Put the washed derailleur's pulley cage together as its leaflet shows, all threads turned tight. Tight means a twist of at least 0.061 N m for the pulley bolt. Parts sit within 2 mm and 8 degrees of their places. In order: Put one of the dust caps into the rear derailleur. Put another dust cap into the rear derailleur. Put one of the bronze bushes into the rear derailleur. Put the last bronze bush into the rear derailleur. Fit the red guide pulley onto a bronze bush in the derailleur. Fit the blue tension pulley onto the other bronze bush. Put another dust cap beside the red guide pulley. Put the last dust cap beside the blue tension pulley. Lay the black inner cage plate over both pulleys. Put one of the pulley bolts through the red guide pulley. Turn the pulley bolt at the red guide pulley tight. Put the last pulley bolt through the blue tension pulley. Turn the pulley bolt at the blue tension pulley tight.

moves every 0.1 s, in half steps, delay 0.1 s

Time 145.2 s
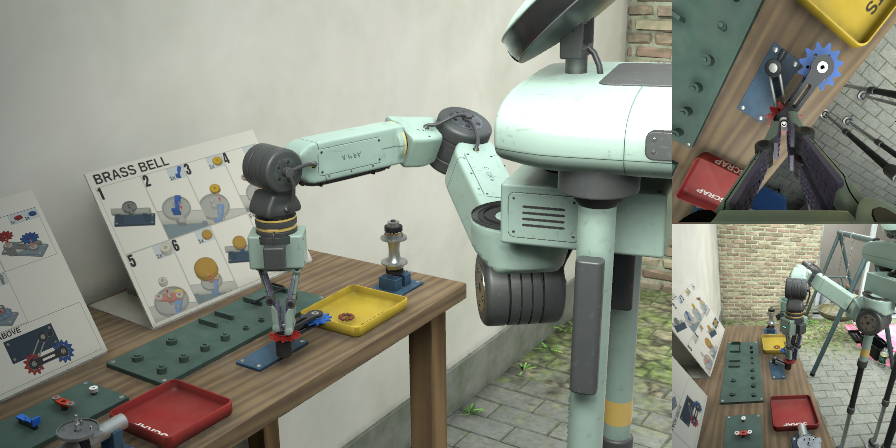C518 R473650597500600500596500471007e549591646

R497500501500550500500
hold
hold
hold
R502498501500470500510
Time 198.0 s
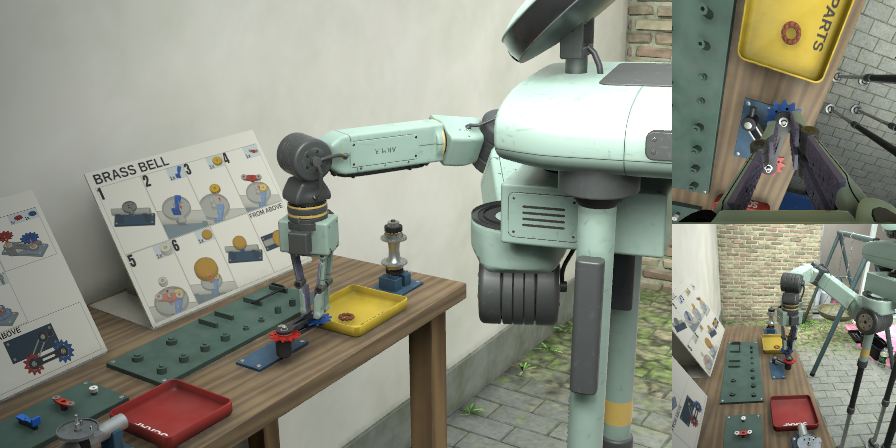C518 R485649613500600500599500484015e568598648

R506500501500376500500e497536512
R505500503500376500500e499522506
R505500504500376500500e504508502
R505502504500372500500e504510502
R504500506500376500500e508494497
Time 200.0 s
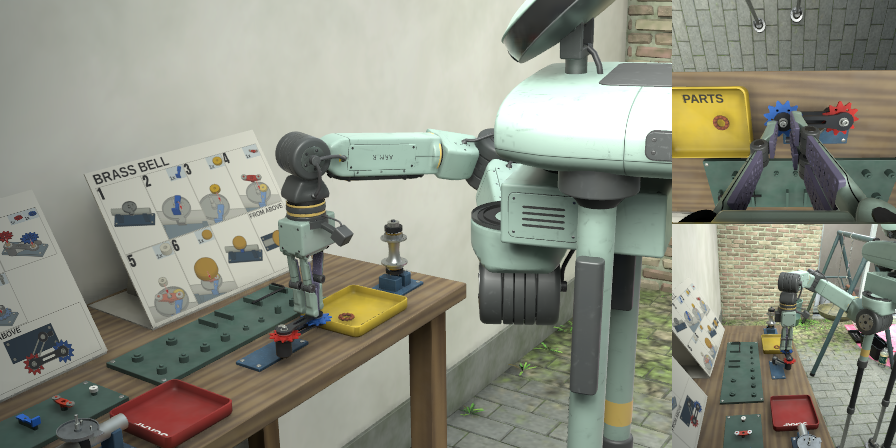C518 R484650615500600500454500411015e566604650

R498500495500418500485
R500500500500480500500
R501500503500544500500
R502500505500590500500
R503500503500614500500e520448485
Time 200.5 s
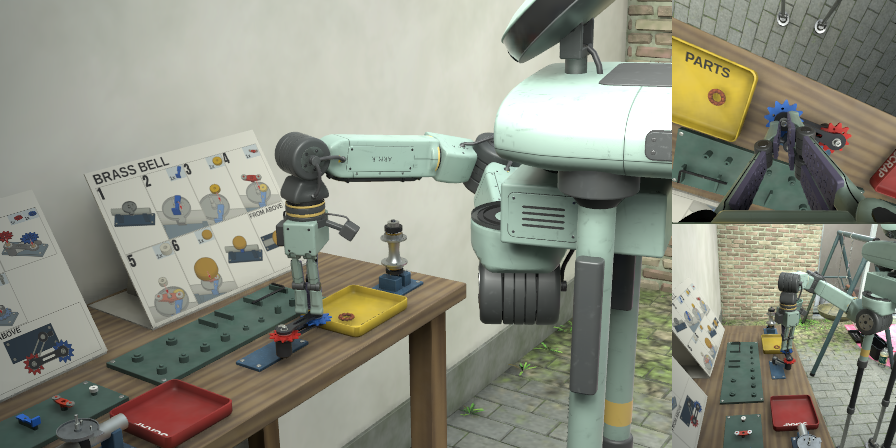C518 R484650615500600500457500410008e566604650

R505500504500626500500
R505500503500624500500
R506500501500624500500e511476490
R506500501500626500500e509490495
R507500499500624500500e505500498
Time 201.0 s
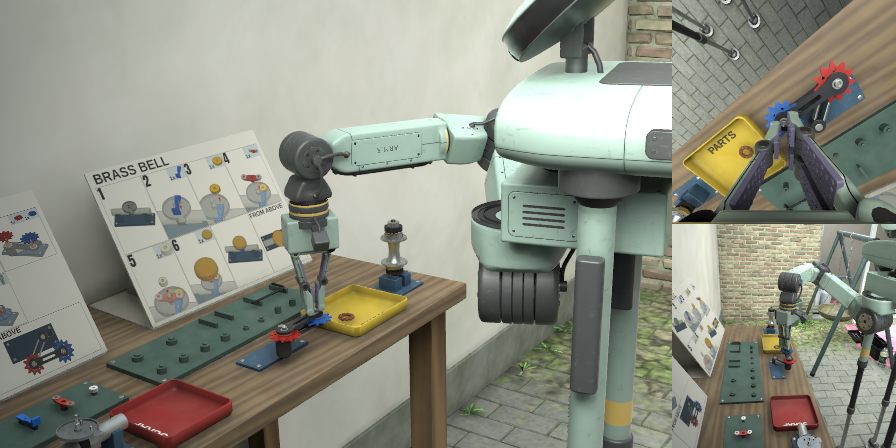C518 R486650616500600500400500498007e570594647

R506500496500626500500e506492496
R506500496500624500500e505496498
R505500494500624500500e501508503
R503500493500626500500e502502501
R502500492500626500500e497502501
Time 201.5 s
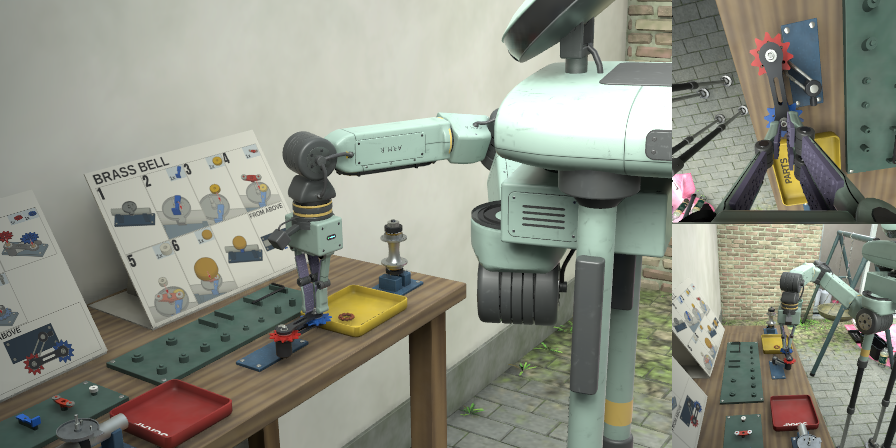C518 R487650615500600500453500588007e571594646

R502500492500626500500e500498500
R499500493500624500500e498496499
R497500492499626502500e497502501
R496500494499626502500e497502501
R496500494500626500500e495502502
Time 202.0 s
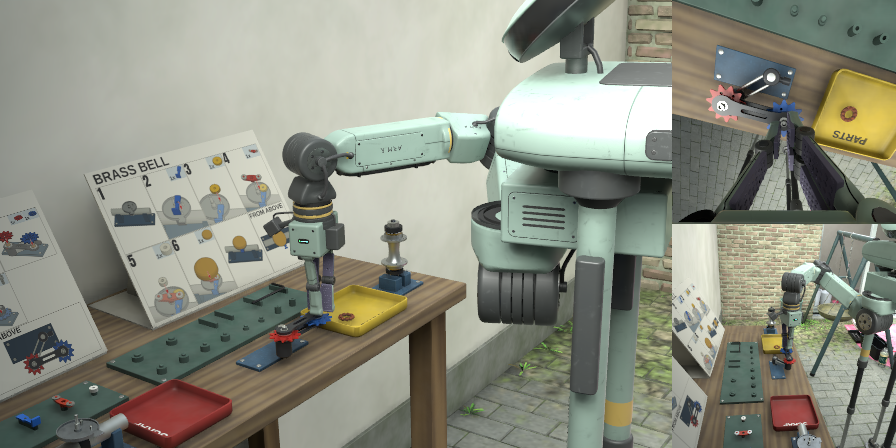C518 R487650613500600500558500582007e571594646

R494500495500624500500e492504503
R493500497500626500500e494496499
R492500498500624500500e493500501
R494500499500624500500e494496499
R493500501500624500500e495502502
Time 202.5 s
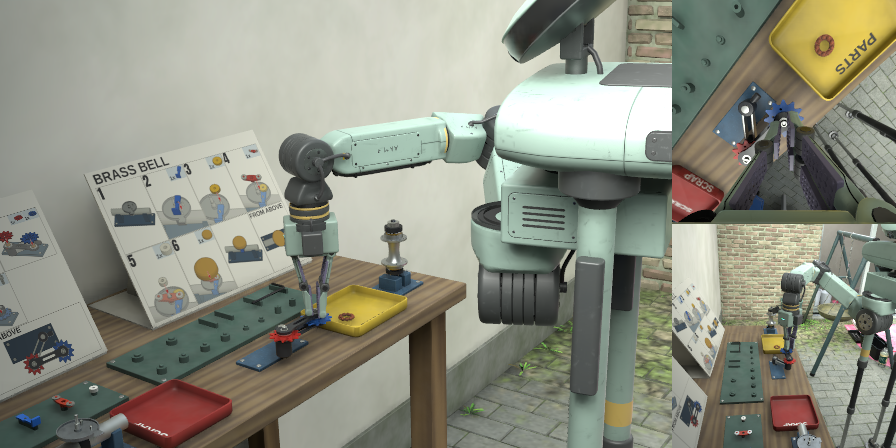C518 R485650613500600500599500486007e569594646

R495500502500608500500e497490497
R497500503500586500500
R497500501500550500500
R500500500500520500500
hold
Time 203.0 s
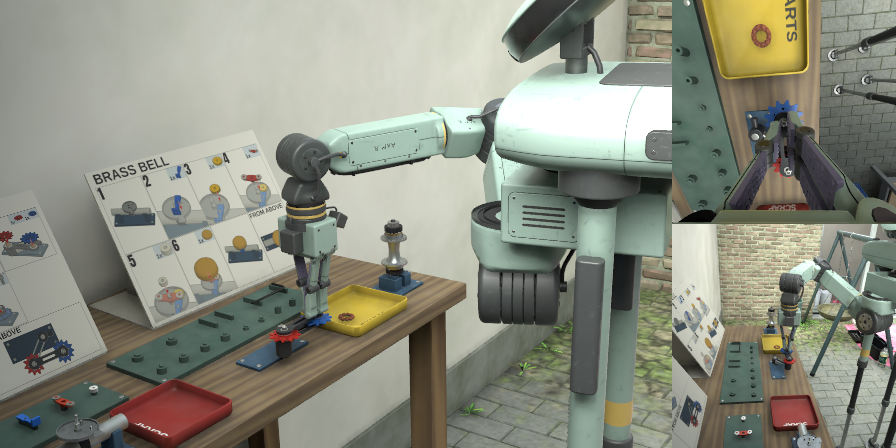C518 R484650613500600500572500431007e569590645

hold
R501500498500468500510
R503500497500434500508e493534515
R505500498500404500500
R507500499500386500500
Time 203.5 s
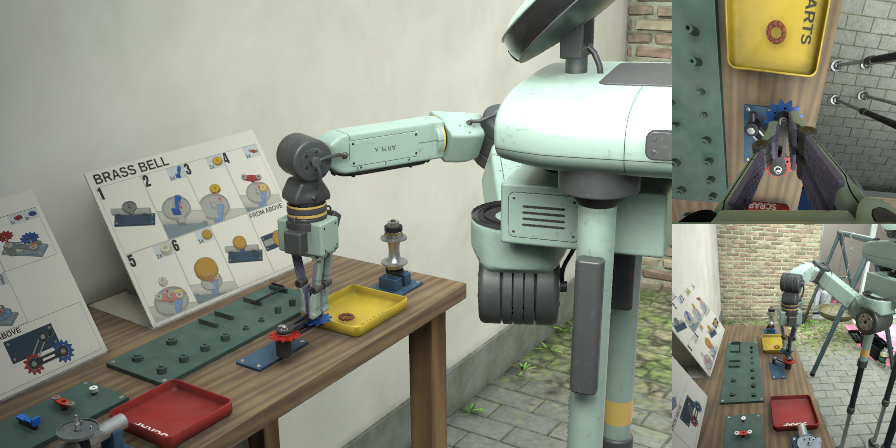C518 R485650613500600500596500473015e568596647

R507500499500378500500e489560519
R506500501500374500500e491548514
R505502503500374500500e499524506
R505500504500376500500e507496499
R505500504500376500500e507498499
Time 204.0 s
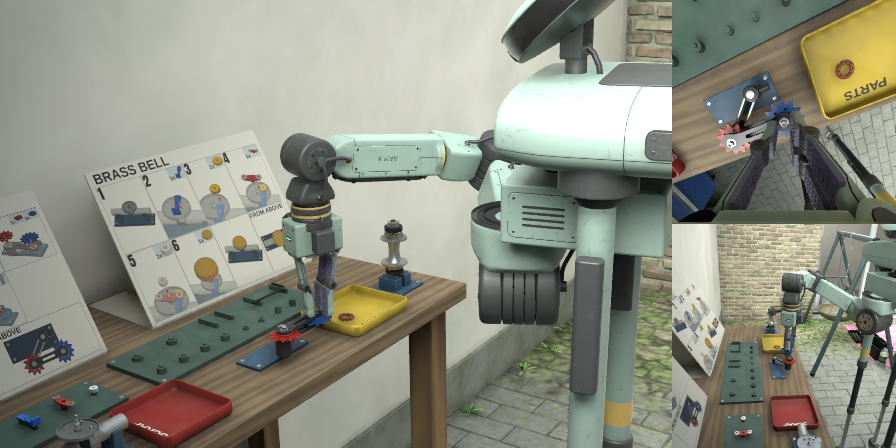C518 R487650613500600500568500574015e568604650

R504500506500374500500e508492497
R502500505500374500500e504502500
R501498507500374500500e505494498
R499500506500374500500e499508502
R497500507500376500500e500500500
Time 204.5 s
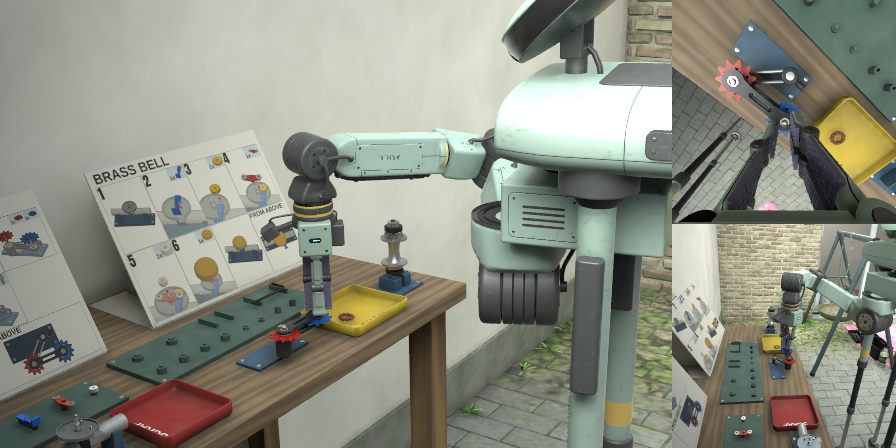C518 R487650615500600500465500594015e569604650

R496502505500372500500e500500500
R496500505500376500500e498496499
R496500505500374500500e496500500
R494500504500376500500e495504502
R493500501500374500500e493502501
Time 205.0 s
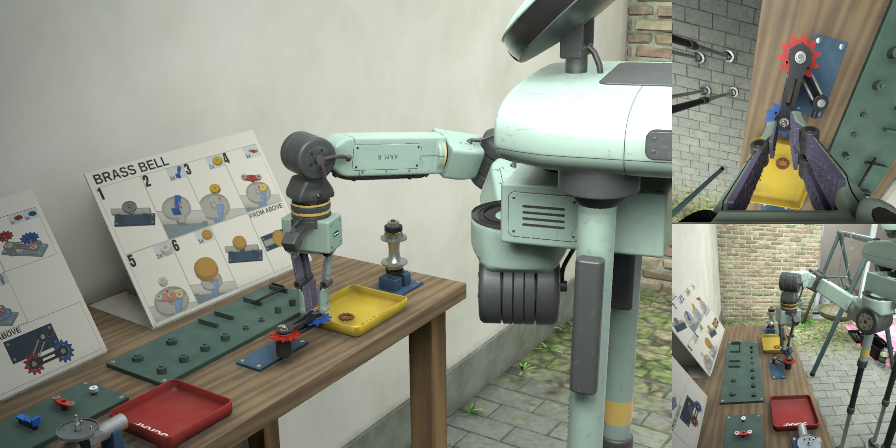C518 R486650616500600500403500522015e568604650

R492500498500372500500e491500500
R493500497500372500500e491498500
R495500497500374500500e493502501
R495500496500376500500e493502501
R496500494500378500500e494498499
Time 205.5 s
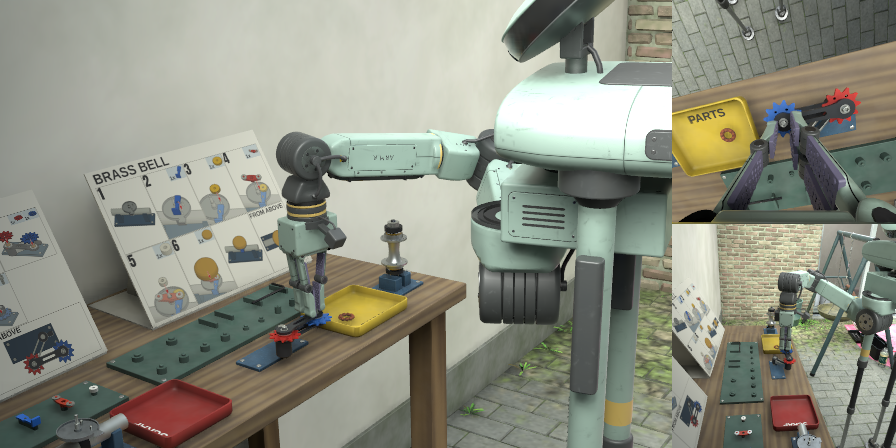C518 R484650615500600500437500422015e566604650

R498500495500394500500
R500500496500418500485
R500500500500480500500
R499500502500542500500
R502500505500590500500e517456488
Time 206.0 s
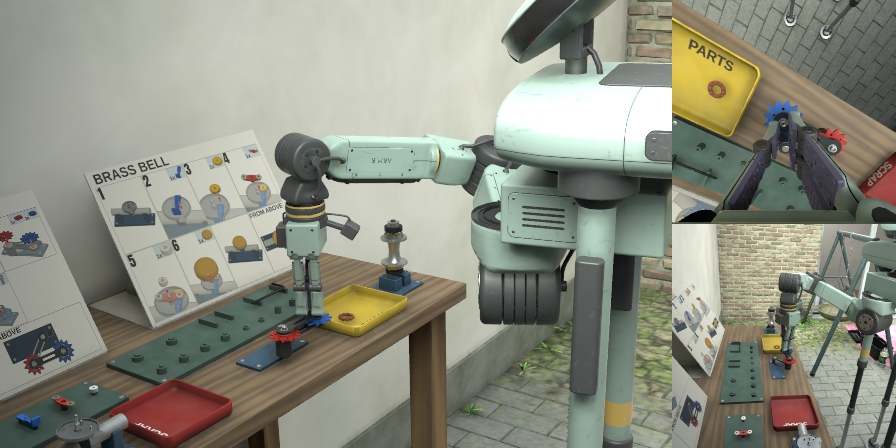C518 R484650615500600500473500404008e565606651

R503500503500614500500
R505500504500626500500
R505500503500626500500
R506500501500624500500e513476491
R506500501500624500500e509490495
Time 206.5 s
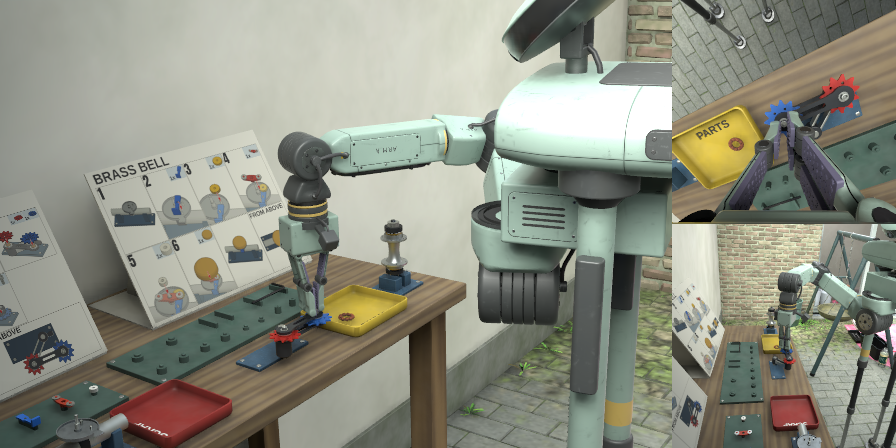C518 R485650616500600500401500486007e570594647

R507500499500626500500e507500499
R506500496500626500500e504504500
R506500496500624500500e505498498
R505500494500626500500e504504502
R503500493500624500500e503496499
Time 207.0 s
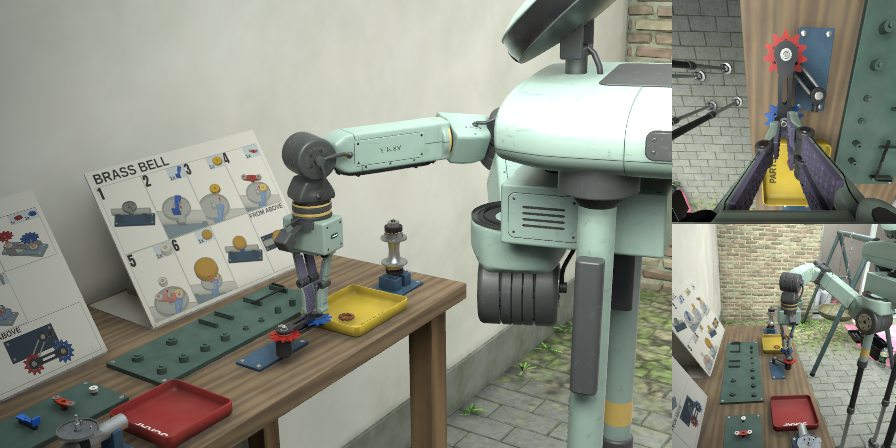C518 R487650615500600500435500576007e571594646

R503500493500626500500e502500501
R502500492500628500500e500498500
R499500493500626500500e497500501
R497500492500622500500e494506504
R496500494500626500500e495502502
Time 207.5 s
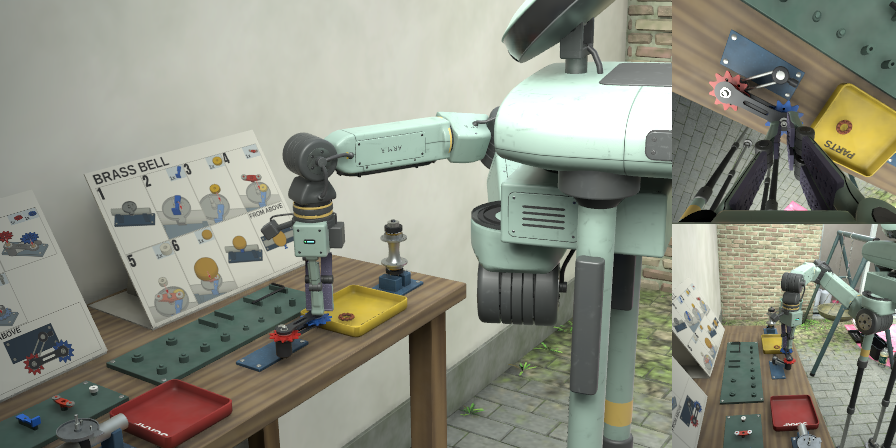C518 R487650614500600500538500592007e571594646

R496500494499626502500e496500500
R494500495500626500500e495500502
R493500497500626500500e493500501
R493500497500624500500e492506503
R494500499500624500500e492506503
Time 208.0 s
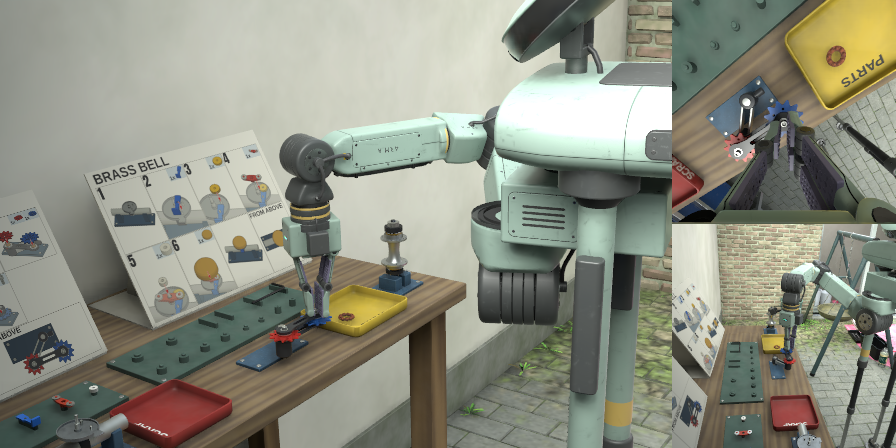C518 R486650613500600500600500506007e569594647

R493500501500620500500e495500502
R495500502500608500500
R497500503500584500500e503474488
R497500501500550500500
hold
